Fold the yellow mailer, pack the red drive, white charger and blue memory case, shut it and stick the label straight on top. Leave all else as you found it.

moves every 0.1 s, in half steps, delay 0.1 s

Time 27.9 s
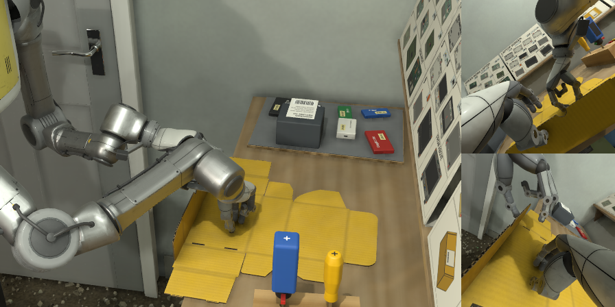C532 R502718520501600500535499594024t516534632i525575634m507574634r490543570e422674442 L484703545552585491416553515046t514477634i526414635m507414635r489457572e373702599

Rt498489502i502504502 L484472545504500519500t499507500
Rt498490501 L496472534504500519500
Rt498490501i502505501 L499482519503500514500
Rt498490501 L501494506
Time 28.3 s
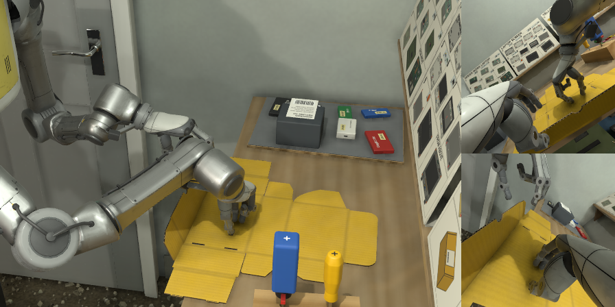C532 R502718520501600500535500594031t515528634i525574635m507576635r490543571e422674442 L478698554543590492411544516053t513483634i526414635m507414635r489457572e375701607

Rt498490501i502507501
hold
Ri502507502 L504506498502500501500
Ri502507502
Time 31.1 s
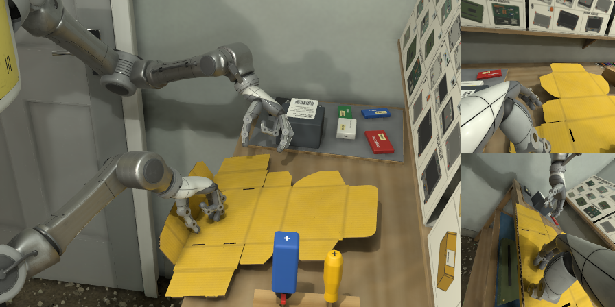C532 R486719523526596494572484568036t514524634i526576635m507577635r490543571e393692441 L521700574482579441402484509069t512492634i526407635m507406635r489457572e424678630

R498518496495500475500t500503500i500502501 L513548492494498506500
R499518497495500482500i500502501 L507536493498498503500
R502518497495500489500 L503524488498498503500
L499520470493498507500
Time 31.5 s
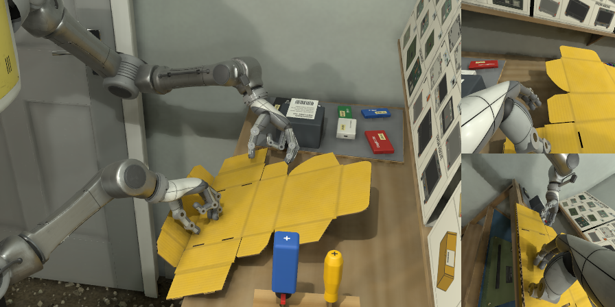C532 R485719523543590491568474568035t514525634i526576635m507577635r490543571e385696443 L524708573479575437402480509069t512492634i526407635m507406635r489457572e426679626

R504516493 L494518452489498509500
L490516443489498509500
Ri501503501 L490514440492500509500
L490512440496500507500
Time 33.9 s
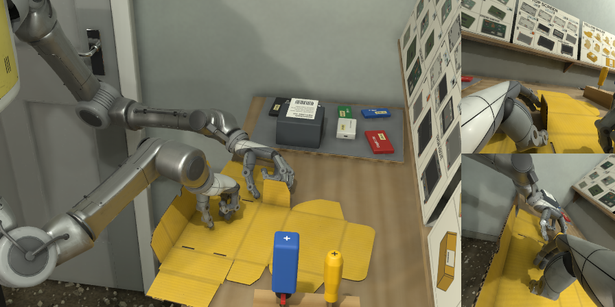C532 R494717522500600499566501575031t515529634i525577635m507577635r490543571e412682441 L522717548510561421404528509050t514477633i525411635m507410635r489456566e410693612

R511534498 L499518494t498513501r500500501
R503530495 L496506495502502494500r500500502
L494496494m500499500r500500503
Ri500504501 L488494497501502498500
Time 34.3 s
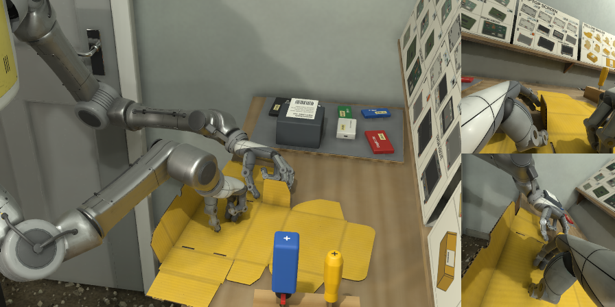C532 R497718523500600499563501578034t514524634i525574634m507575635r490543571e415680442 L522716549511561421405530509053t514478633i525408635m507408635r489456566e409693612

Rt500501501m500503501 L479496498502502504500
Rt500502501i501506502m500504502 L474502499503500509500t499504500i501500500r500501501
L474506499504500515500
Rt500502501i501507502m500504502 L476512500504502519500t500502500i501500500m500499500r500501503
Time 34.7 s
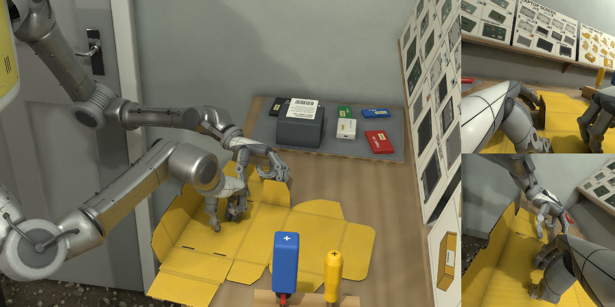C532 R497718523500600499563501578034t514524634i525573634m507575635r490543571e415680442 L518715550510562422404527509066t512489634i525407635m507407635r489456568e406694613

Rm500505501 L480516501503502517500t500502500
Ri501508502 L487520498502502504500
Rm500505501 L491524496500502490500
Rt500501500i501509502 L493528496497502483500
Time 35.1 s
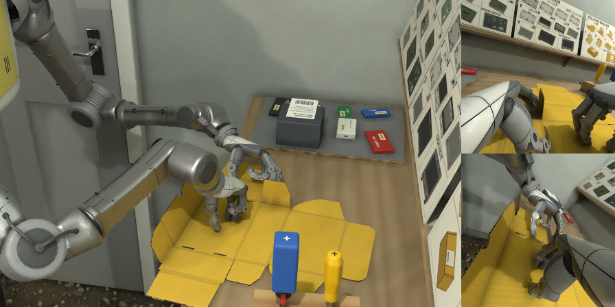C532 R497718523500600499563501578034t514525635i525574635m507577635r490543571e415680442 L513716550505563423402519510068t512490634i526406635m507407635r489457571e403695614

L496534495498502482500
Ri501509501 Lt499505500
Ri501509501m500501501 Lt499507500
Rt500499500i501509501 Lt498509500
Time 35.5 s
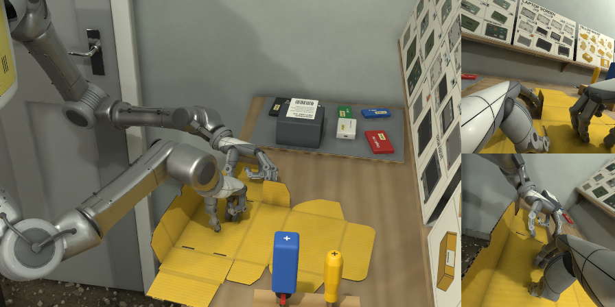C532 R496718522501600499563500578035t514526635i526575636m507579636r490543571e415680442 L512716551510561421404527509063t513486633i526406635m507407635r489457571e401695615

Ri501509501m500500501 Lt498510500
R505532496501500503500t500499499i501510501 L506534494503500492500t498511500
R507532497501496503500m501500501 L504534498503496492500t498512500
R509530497499492502500m501500501 L502534501506494492500t498512501
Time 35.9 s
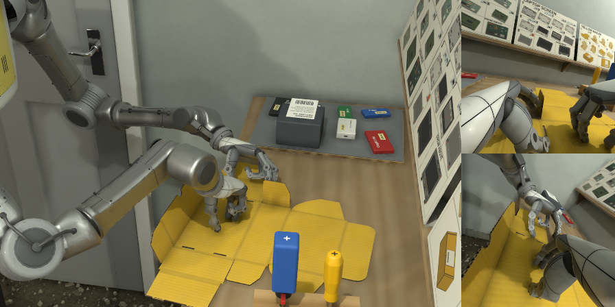C532 R497718523500600499563500578036t514525634i526576635m507578635r490543571e415680442 L512716551509560421404526508064t512487633i526407635m507407635r489457571e401695614

R511530498498490503500 L499534504506492492500t498513501
R510530500498490503500i500511502 L498534506506492492500t498514500
R512530501498490503500t500501501 L498534506506492492500t497516500i500500501
R512530501499490502500i500512502m500504502 L500534507506494492500t497519499
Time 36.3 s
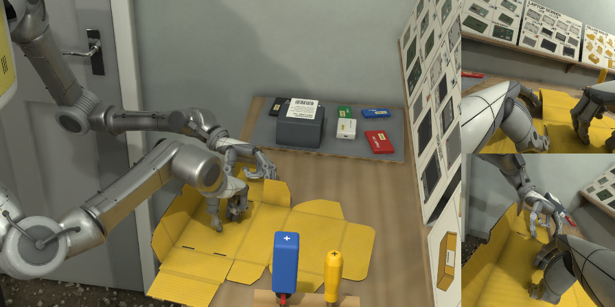C532 R497718523500600500557500582034t514524633i526575635m507574635r490543571e417678442 L511716552515560421404526502062t513485634i526406635m507407635r489457571e396698610

R514530500499490502500i500513502m500505502 L499534509504494493500t497520499
R514530500499490502500t500503501i501513502 L499534512506492494500t497522498
R514530500499490502500m500505501 L498534513506492494500t496524498
R512530501499492502500m500505501 L496532509506494494500t496526497i500501499
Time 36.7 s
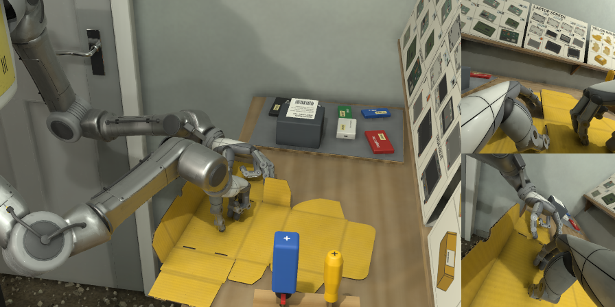C532 R499718524500600500551500586036t514524634i525577635m507575635r490543571e420676442 L511716553521560423404527494061t513484634i526406636m507407635r489457571e392700604

L497532508t496528497
Rt500502499 Lt496529497
Lt495530496
Ri501509501
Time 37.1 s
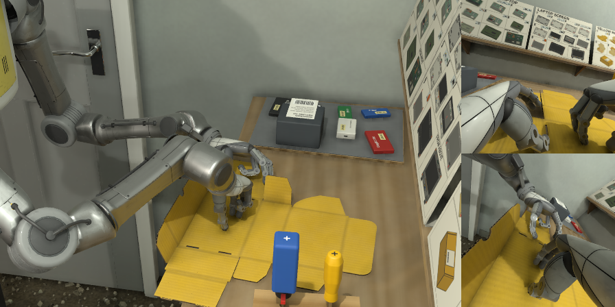C532 R500718525500600500548500588037t514524635i525578636m507578636r490543571e421675443 L511716554525559424404528490061t513484634i525407635m507407635r489457571e389701601

Rm500502501
Rt500503500i501509501 L499526504t496528496
L500518510t496525496
Ri501508501 L503502517t497523497
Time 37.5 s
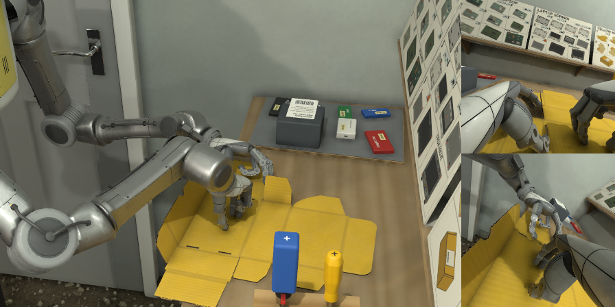C532 R500718525500600500548500588037t514524634i526578636m507578635r490543571e421675442 L511716554525559424405528490062t513485633i525407635m507407635r489457571e389701601

Rm499501501 L505488521507504500500t497519497
Ri500507501 L510486517509508511500t499510498i501499500
Ri500507501m499500501 L517486507513510521500t500499500
L524490504514510529500t501490502i500499500
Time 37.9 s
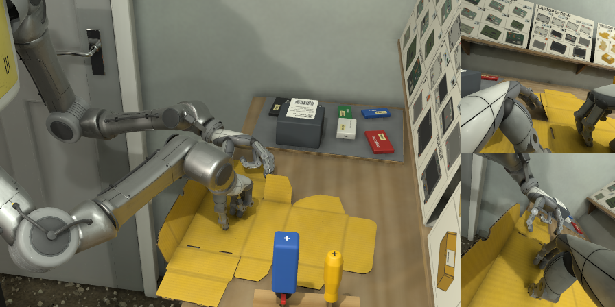C532 R500718525500600500547500588037t514524634i526578636m507577635r490543571e421675442 L512713559520564426403523494080t510503631i526407635m507407635r489457571e391700605

Ri500507501 L524494504515512532500t501489503
Rt501504499 L525496505515512534500t501493502
L524496507514510536500
Ri500506501 L525496505516510537500
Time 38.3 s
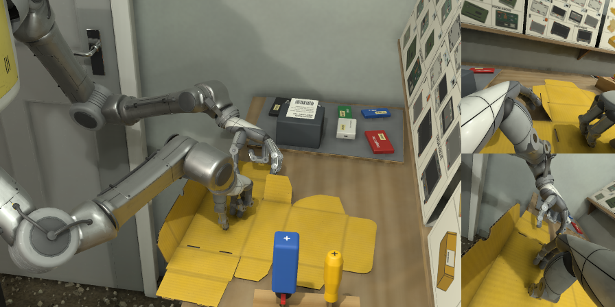C532 R500718525500600500547500588037t514524634i526578636m506577636r490543571e421675442 L515711561499573432400501502070t512493634i525406635m507407635r489457571e405695612

Rm501500500 L525496505517512536500
L527498506515512534500
L524498507514510536500
Ri500505501 L524498507514510536500
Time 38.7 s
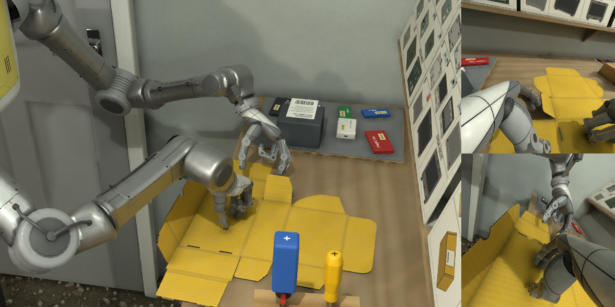C532 R500718525501600500547499588036t514526634i526578635m507577635r490543571e421675442 L519709563476576440403476508070t512492634i526406635m507407635r489457571e422685617

Rt500502500 L523500506515510532500
L515514503511506522500
Rm499500501 L508526503507502512500
Ri499504501 L501536503
